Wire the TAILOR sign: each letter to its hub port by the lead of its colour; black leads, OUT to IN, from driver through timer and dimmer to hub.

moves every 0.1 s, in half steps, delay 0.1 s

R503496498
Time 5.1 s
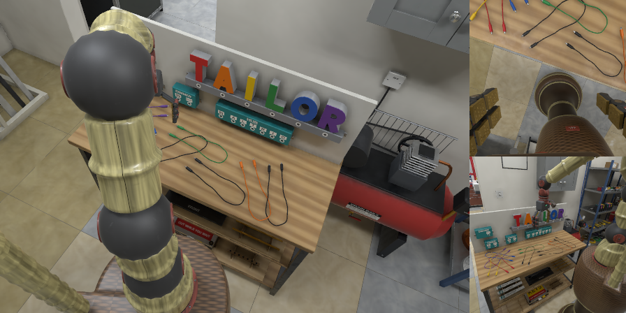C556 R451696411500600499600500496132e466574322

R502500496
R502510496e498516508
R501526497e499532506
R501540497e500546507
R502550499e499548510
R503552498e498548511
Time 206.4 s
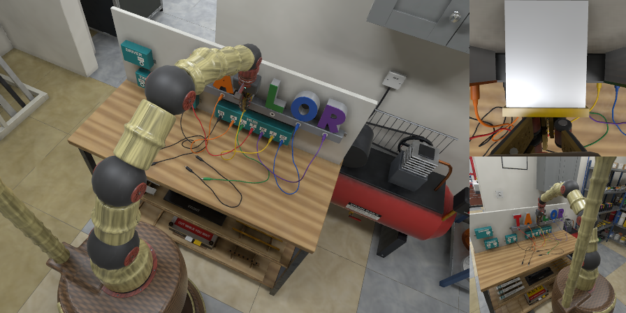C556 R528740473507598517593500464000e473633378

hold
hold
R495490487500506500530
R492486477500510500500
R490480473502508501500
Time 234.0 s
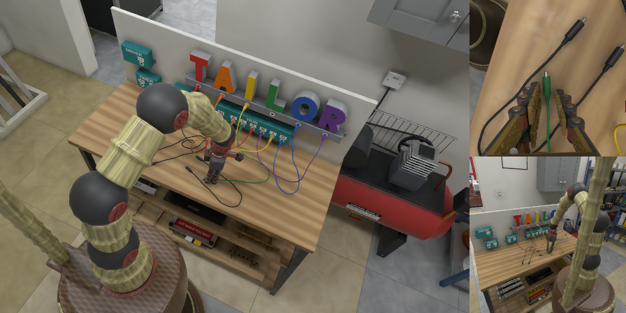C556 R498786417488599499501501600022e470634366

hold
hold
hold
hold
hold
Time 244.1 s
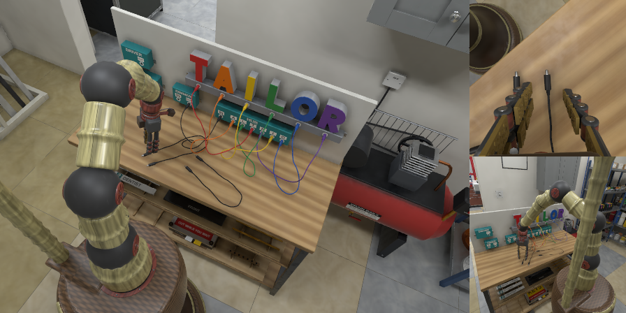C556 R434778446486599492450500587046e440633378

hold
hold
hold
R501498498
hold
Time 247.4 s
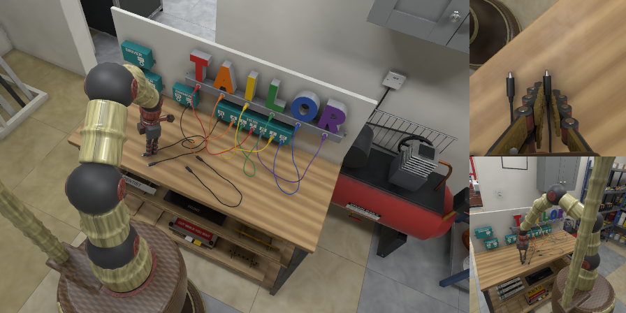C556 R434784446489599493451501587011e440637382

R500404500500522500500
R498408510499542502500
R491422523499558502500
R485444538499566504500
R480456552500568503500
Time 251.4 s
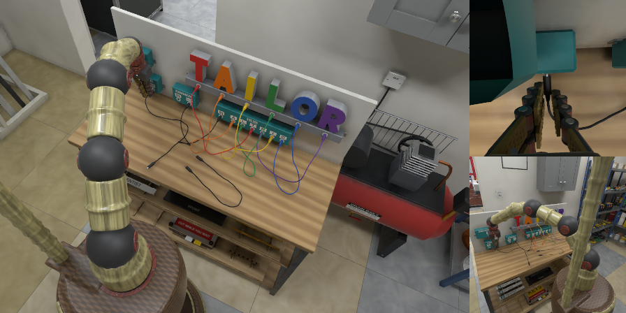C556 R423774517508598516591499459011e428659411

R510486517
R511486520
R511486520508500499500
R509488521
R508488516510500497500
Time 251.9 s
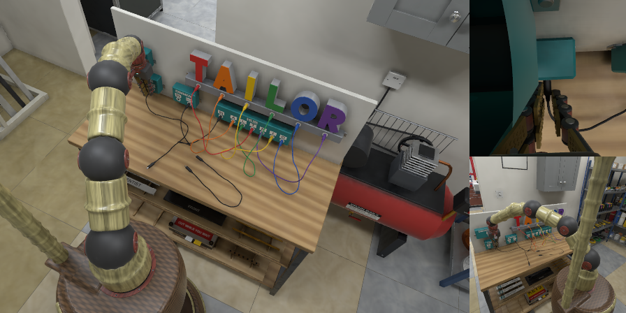C556 R423774518507599515591500459011e428661412

R509488519
hold
R508490516
hold
hold
R504490505510502497500
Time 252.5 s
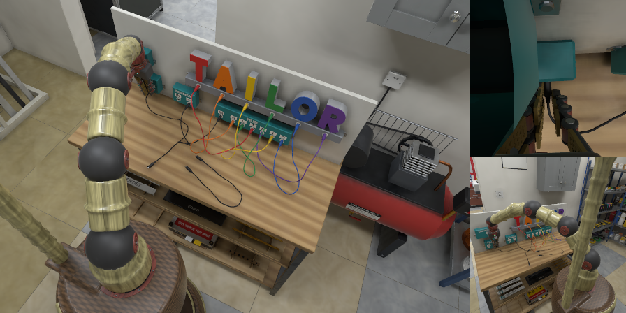C556 R424774518508598516591499459011e428661412

R501490498511502498511
R500490497511500498500
hold
hold
hold
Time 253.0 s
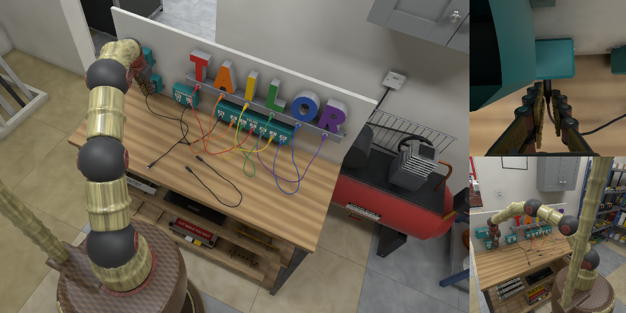C556 R424774518509597521591500459011e428658410

hold
R500492493500500500524
R499474484
R499454470500498500500
R504442446500486500500
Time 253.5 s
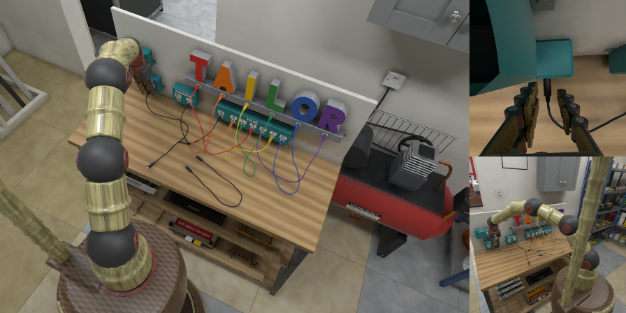C556 R423771517509597521591501459036e427654407

R509446425500472500500
R514458422499454502500
R513472426497440500500
R514482434496432499500
R514488434496430499500
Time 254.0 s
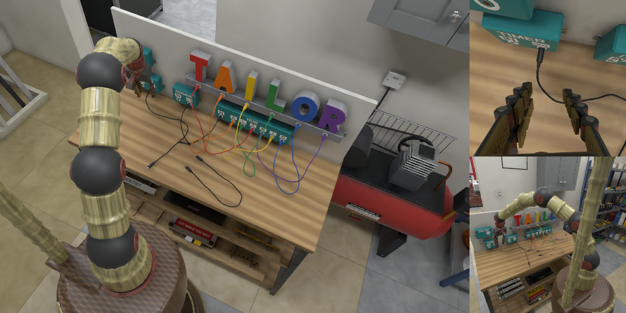C556 R425761502502597523599501487046e431640394

R514484434497430500500
R514484432498430499500
R514482432497430498500
R514486432497430498500
R516490433497430498500
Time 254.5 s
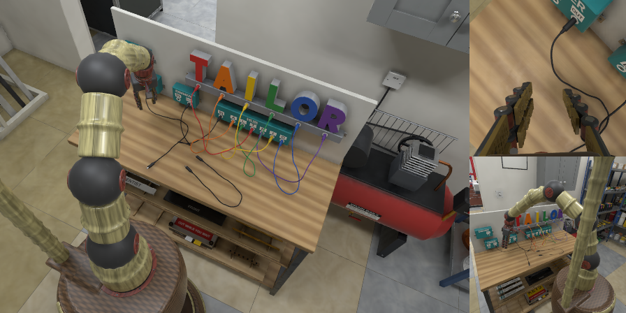C556 R428758485490598519589500546046e436632383

R516496433497430498500
R516506433497430498500
R514514432498430499500
R514520432498430499500
R516518433498430499500
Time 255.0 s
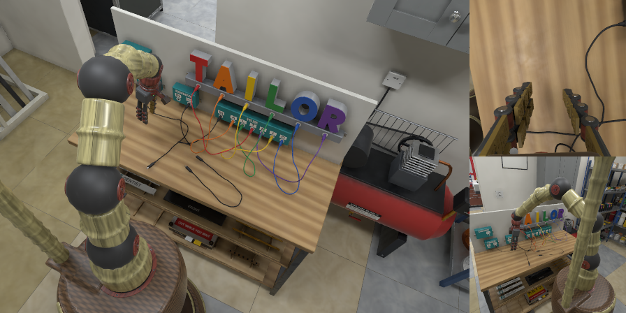C556 R432759469483598509546500589046e440629377

R517522431498430496500
R516520433500430497500
R514520432500430497500
R514520432500430497500
R516522433500430497500
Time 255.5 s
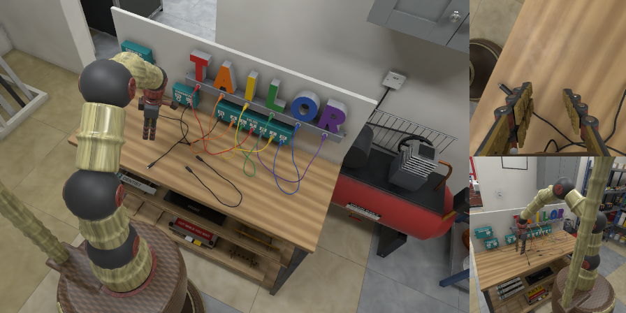C556 R436765450483598496480501598046e441628372

R516526433500430497500
R515530437501432498500
R512534445501438498500
R510540458501454498500
R507540473501472498500
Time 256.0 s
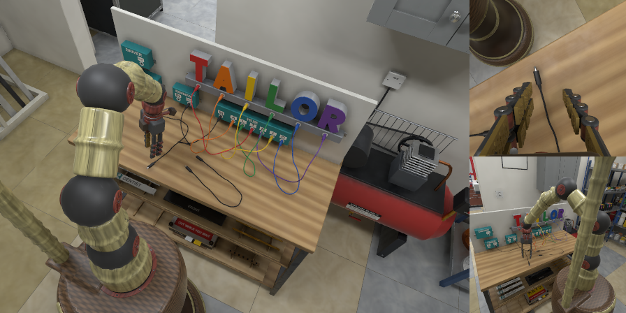C556 R439772436488599489433500574046e441628370

R505526486498486499500
R502508494
R501496498500500500500
hold
hold
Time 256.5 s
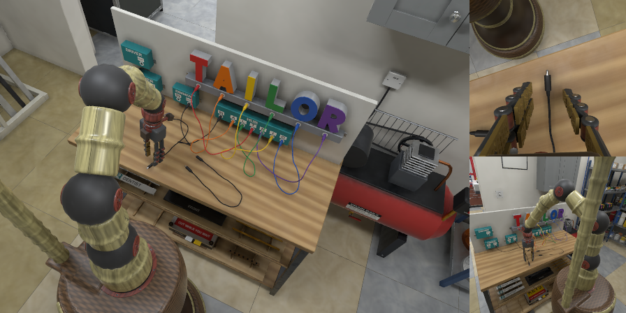C556 R440778433490599487423501564046e441630372

hold
R501514498503500500477
R501530498504500498500
R500540497504502498500
R498536499504502498500
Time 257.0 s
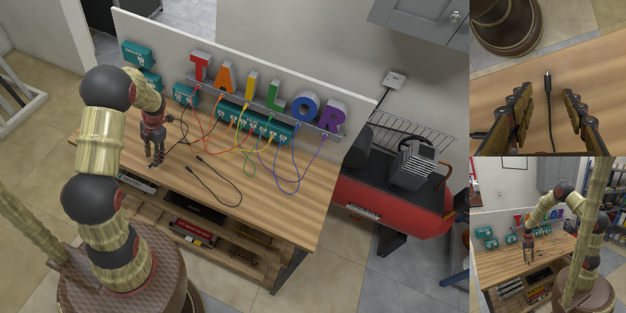C556 R440782433491599489424501564045e441633375

R501524498
R501510498
R501504498502500501469
R500502497
hold
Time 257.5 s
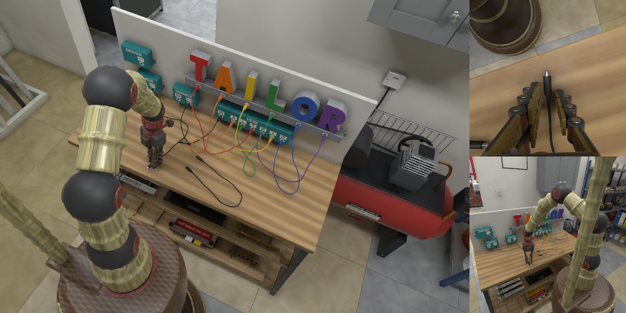C556 R440787433492599490424500565015e441634376

hold
hold
hold
hold
hold
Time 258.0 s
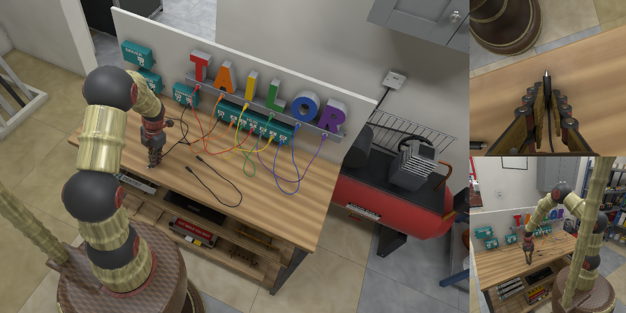C556 R440787433492599490424500565011e441634376

R500474497
R500444497500504500500
R501418498500524500500
R503412500499546502500e501468450
R503416510499562502500
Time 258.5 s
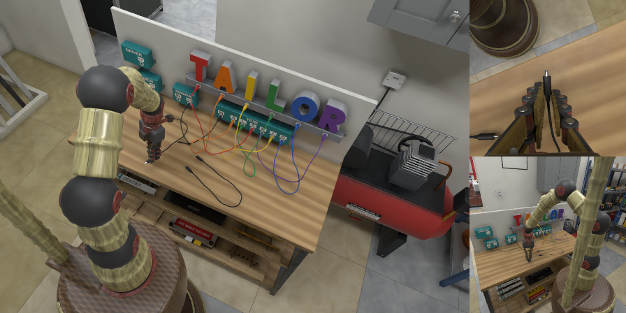C556 R440774433490599492435500576011e441628367

R502424518498570503500
R504434530498574503500
R505442538499574502500
R507452546500572503500
R506458553500572503500
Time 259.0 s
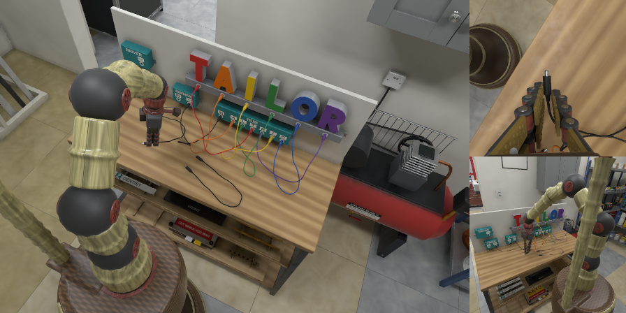C556 R440759441486599498486500599011e442623361

R507468559500574503500
R508472565502574501500
R508476565502572501500
R507478563502572501500
R508478562502574501500
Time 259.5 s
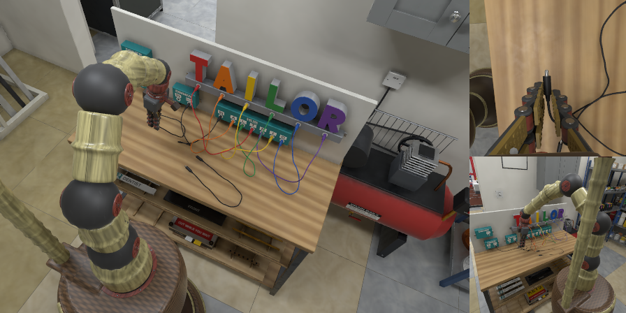C556 R442752457486599507548500588011e442623365

R508480562503574502500
R511478564504574501500
R511480564504574501500
R510480563502574501500
R510482563502574501500
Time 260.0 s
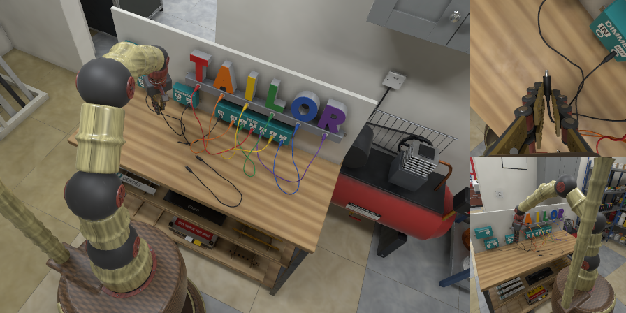C556 R444748475494599516594500535011e441626373

R512484562503572500500
R517488563504574501500
R520494563504574501500
R522504559503570500500
R522540552503552500500
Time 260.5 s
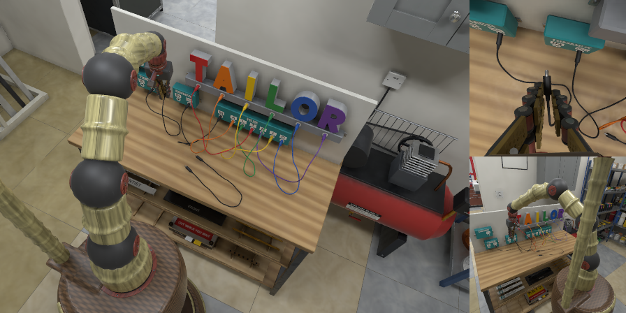C556 R448746490504598518598500478011e440630382

R520580541503530500500
R514604525503512500500
R508602513
R503588500
R501566496
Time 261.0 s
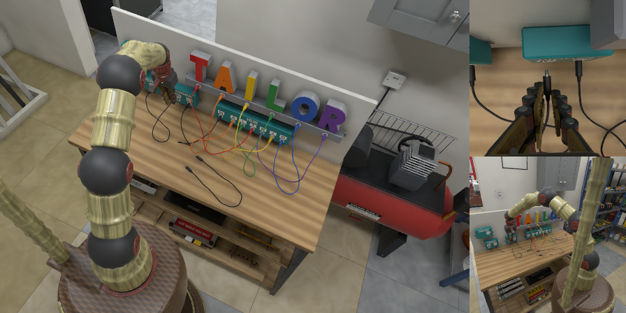C556 R451768499508598517591499459011e441643396

R501534496
hold
hold
hold
hold
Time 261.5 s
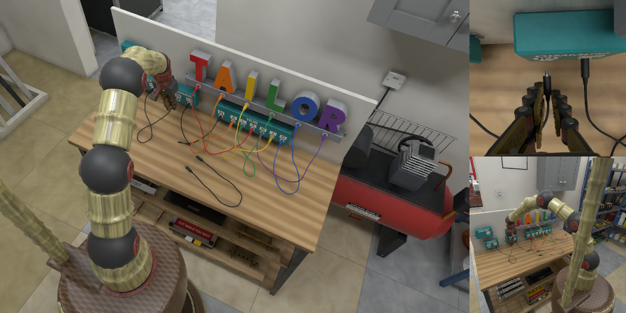C556 R451774499508598517591500460011e441647399

hold
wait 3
R505494506493502503500
R508492516488502506500
R511492520
R510496514
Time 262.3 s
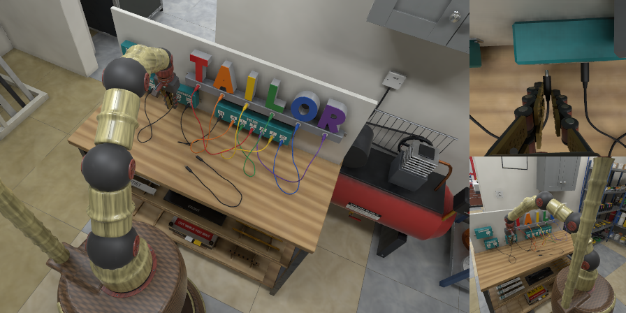C556 R452774501506599512591500459011e442649401

R507494505503500500500
R504492501506500499500
R503490500507500497500
R503488500510500497500
R502488501510500497500
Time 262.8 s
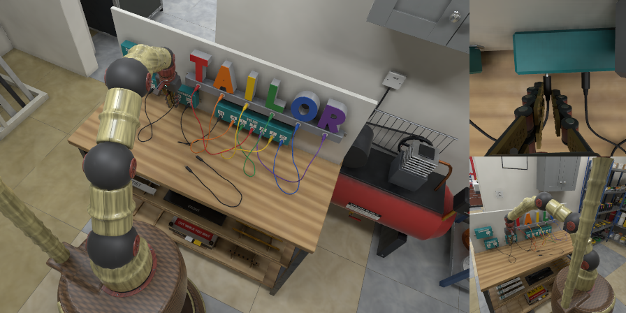C556 R453774503506599514591500459011e443650402

R503490502508500496500
hold
hold
hold
R508492510503502500500
R511490515
